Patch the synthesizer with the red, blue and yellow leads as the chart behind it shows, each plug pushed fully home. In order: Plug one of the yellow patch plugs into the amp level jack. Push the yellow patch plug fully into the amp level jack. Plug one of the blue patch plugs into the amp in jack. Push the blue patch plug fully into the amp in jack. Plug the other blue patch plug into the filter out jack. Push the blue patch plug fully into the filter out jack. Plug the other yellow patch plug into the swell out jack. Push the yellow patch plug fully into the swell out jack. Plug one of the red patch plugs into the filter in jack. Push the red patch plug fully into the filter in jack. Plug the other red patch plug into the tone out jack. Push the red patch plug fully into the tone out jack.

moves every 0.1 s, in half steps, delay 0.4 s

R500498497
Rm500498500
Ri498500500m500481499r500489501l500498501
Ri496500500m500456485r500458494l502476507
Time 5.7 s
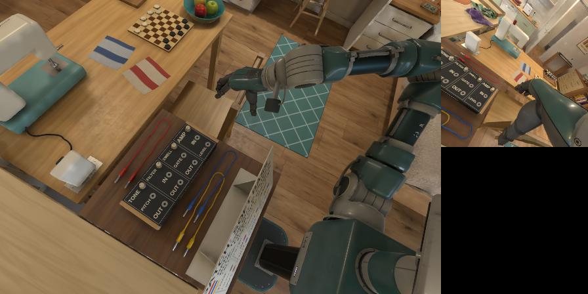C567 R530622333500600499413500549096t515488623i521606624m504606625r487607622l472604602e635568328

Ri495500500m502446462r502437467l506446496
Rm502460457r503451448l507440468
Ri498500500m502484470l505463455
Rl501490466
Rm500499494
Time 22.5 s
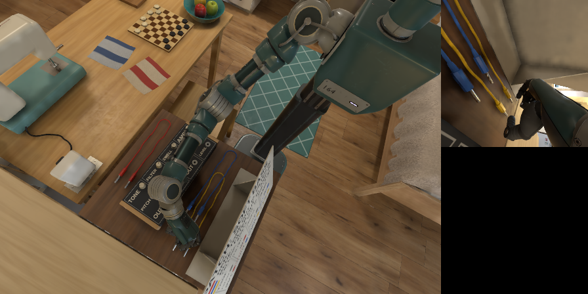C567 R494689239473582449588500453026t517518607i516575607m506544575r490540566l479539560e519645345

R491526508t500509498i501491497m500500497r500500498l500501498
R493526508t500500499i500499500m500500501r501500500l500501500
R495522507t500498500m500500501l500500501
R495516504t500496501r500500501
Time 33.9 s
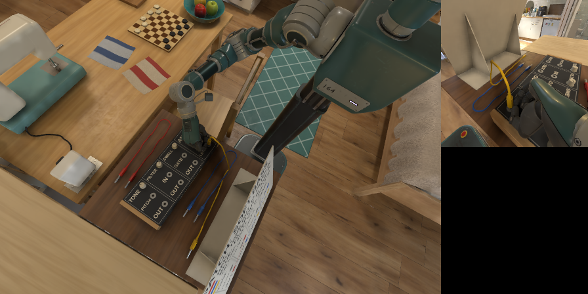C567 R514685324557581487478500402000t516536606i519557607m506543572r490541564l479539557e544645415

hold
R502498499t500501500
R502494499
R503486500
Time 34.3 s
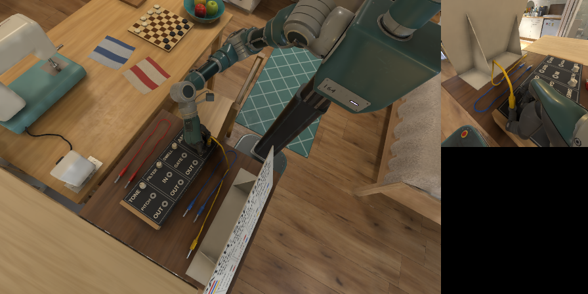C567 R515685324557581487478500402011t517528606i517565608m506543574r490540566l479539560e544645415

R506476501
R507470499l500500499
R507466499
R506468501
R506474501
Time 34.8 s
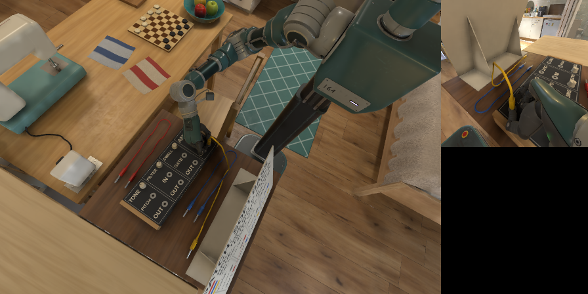C567 R515683324557581487478500402010t517529607i517565608m506543574r490540566l479539560e544645416

R504484499
hold
hold
hold
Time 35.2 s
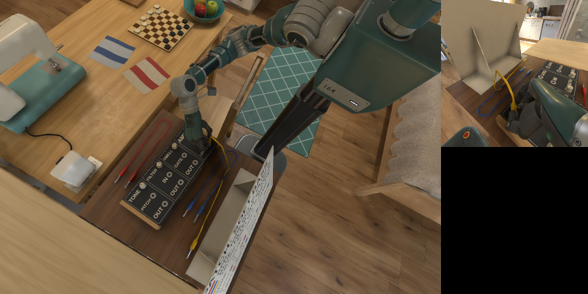C567 R516677325557581487478500402010t517529607i517565608m506543574r490540566l479539560e543643418

hold
hold
R502500499
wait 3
Rt500505500i501495500
R502500499501500502500
Ri501495500
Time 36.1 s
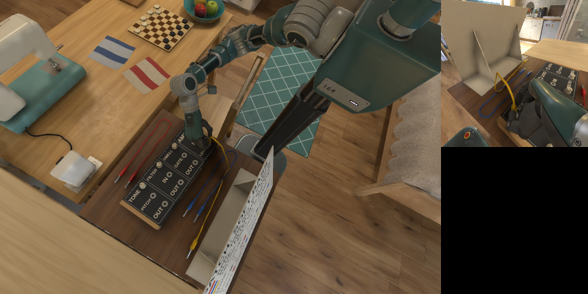C567 R516676324558581487478500402010t517529607i517565608m506543574r490540566l479539560e542643418

R503500500500500500500i500495500
Ri500495500
Rt500502499i500495500
Rt501504497i501495497m500500499r500500499l500500499
Rt501511493i502489492m500500497r500500497l500500497
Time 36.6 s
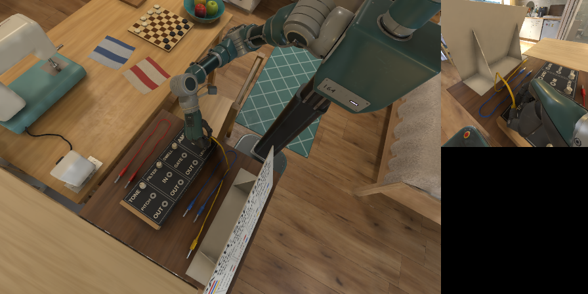C567 R516676324557581488478500402002t517534607i518559608m506543574r490540566l479539560e542643418

R503504500t502517489i504484488l501500497
R502510499m500500497r500500497
R502520499t502519489i504482488m500500497r500500497l501501498
R503528500i504482489m500500497l500500498
R503532500m500500497r500500497l500500498
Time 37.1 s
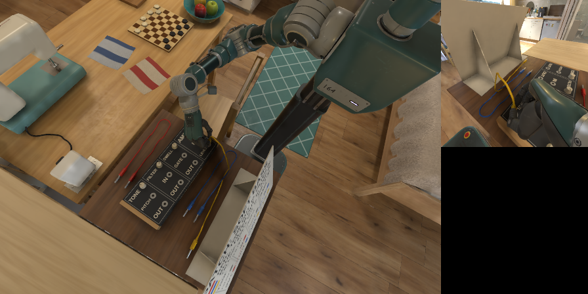C567 R516676324557581487478500402002t518534606i518558608m507543572r490540564l479539558e542643418

R504532499m500500497l500500498
Rm500500497r500501497l500501498
hold
R506512501m500501498l500501498
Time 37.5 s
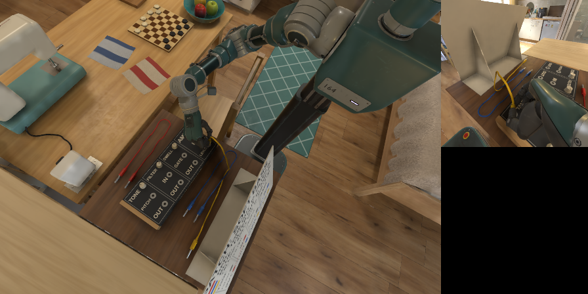C567 R516678324557581487478500402002t519534606i518557607m507543568r490540561l479540555e543644417

R506508501m500501498r499501499
hold
hold
Rm500501499r500501499l500501499
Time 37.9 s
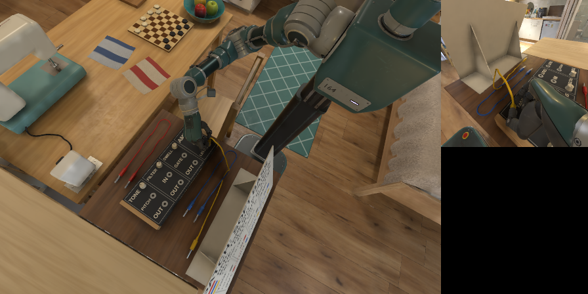C567 R515680324557581487478499402002t520534606i518558607m507543565r491541558l479541553e543644417

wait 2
Rt500510495i502490495
Rt501500500i500499500m500499500r500500501l500499501
R506506501t500499500i500501500
Rt500498500i500502500
Rt500497500i500502500
Rt500496500i500503500
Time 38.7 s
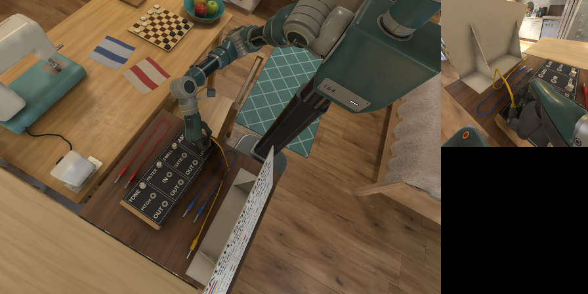C567 R515680324557581487478500402003t520534606i518557608m507545562r490542556l478542551e543644417

R502500499t498492502i498510500m500499505r500498502l501499502
R502500499t497489501i498514500m500498507r500497504l501498503
Rt497492500i498512500m500499507r500499506l501499505
Rt498495499m500500506r500500505l500499504
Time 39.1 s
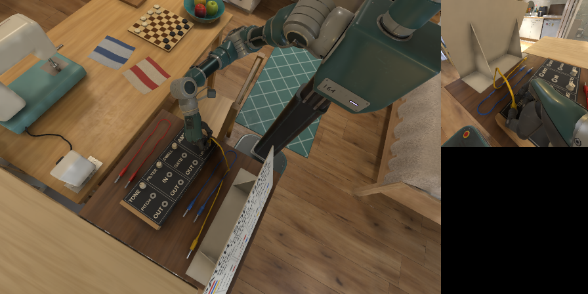C567 R516680324558581488478500402006t520531606i518560608m507544562r490542557l478541552e543644417

Rm500501505l500499503
Rr500500502l500500502
Rr500500502l501500502
R500496500
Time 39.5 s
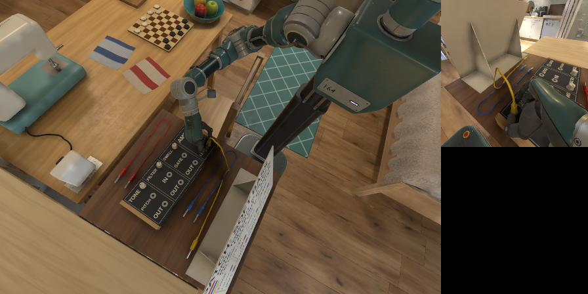C567 R516680324557581488478500402023t517520607i516574608m507543570r490540562l479539556e543644417

R497492500
R491488502
R485486504
R478484505
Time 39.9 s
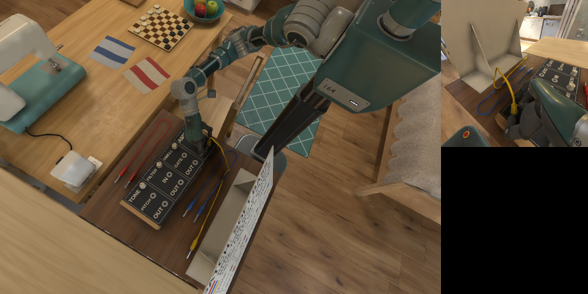C567 R516680324557581487478500402026t517519606i516575608m507544574r490540566l479539559e543644417

R480484503
R484488503
R491494502
hold
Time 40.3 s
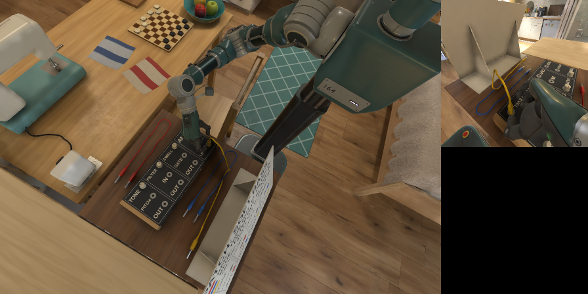C567 R513678325557581487478500402026t517519606i516575608m507544574r490540566l479539559e541643417

hold
hold
hold
hold
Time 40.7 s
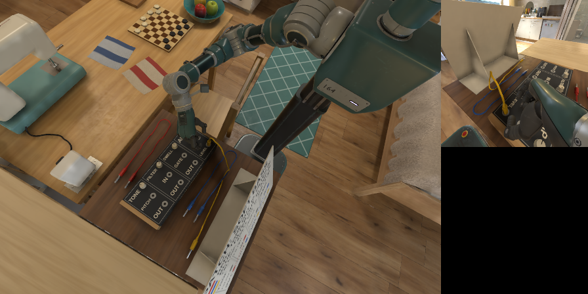C567 R510676326557581487478500402026t517519606i516575608m507544574r490540566l479539559e539642417

R501490502498498501500t501505500i501494500
R501480502498496504500t501510500i501489500
R498460501496494508500t501510500i502488500e490494500
R496440501496490511500i501495500e483490501
R490420500493486516500t500505500i500497500
R490414498492482519500t499497499i500496498
R492426491492480522500t500496500i500498500
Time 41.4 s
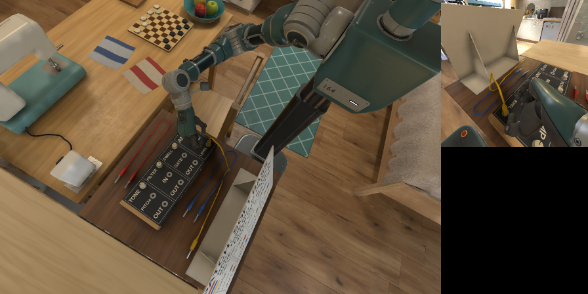C567 R509672326556582488481498402012t517527606i517565608m507544574r490540566l479539559e538641417

R497444480490478523500t500501500
R502470465489478524500
R507492454487478526500
R509506447487476526500t501505498i501494497m500500499r500500499l500500499
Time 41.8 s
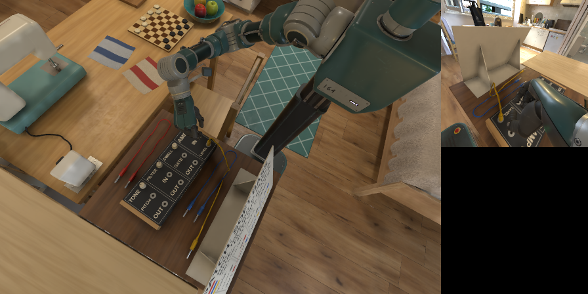C567 R507656325546588489493491401009t517528606i518561607m507544574r490540566l479539559e532637417

R509512444488476527500t500501500i500501500m499500500r500500501l500500501
R509514444488476527500i500502501r500500501l500500501
R509514444487476528500m500500501
R510514446487476528500
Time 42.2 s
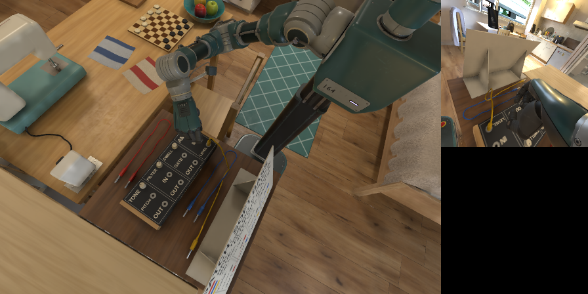C567 R507653317531594488512483402005t517532606i518560607m507544574r490540566l479539559e525637412

R512514444486478527500
R512516444487478526500
R509516444488476527500
R507514445487476528500
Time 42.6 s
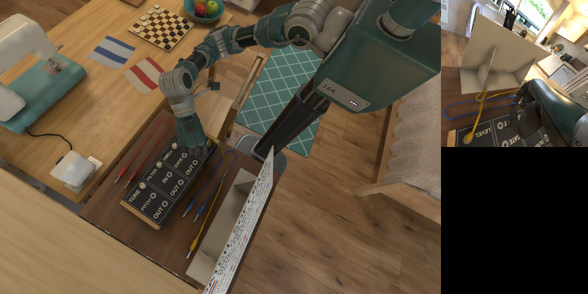C567 R507657305514598484533480408006t517532606i518562608m506543574r490540567l479539560e521638404

R510514446486476527500
R510516446487476526500
R509516447488476527500
R509518447488478527500
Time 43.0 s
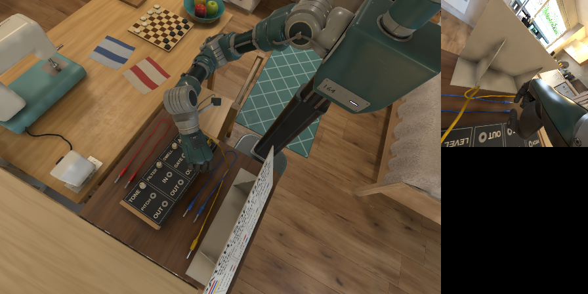C567 R508660293499597477552481417006t517532606i518562608m506543574r490540567l479539560e518641396

R508522450487480526500
R509532454488480523500
R507542458491482520500
R507552464493486516500
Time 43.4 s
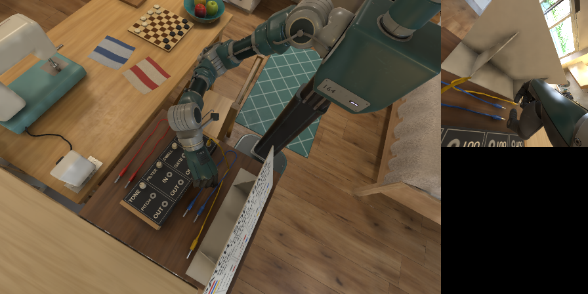C567 R509664281485593467568486428006t517532606i518562608m506543574r490540567l479539560e517643387

R507558467494488515500
R506564469493488513500e522522477
R506562469493488513500
R507558471494490512500
